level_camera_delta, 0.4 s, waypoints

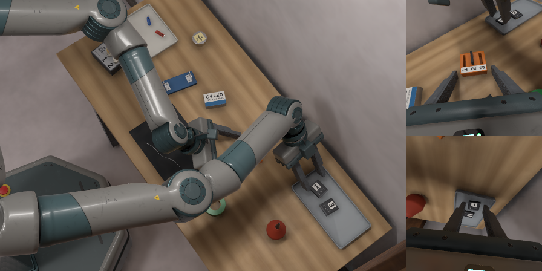R 268 1545 441, 37 84 -40, 74 0 67, 46. L 70 1561 523, 68 73 8, 12 0 -99, 90. Camera 1582, -2 94 34, 100 2 0

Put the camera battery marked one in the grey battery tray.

R494438505500500500500 L470440496500500500500
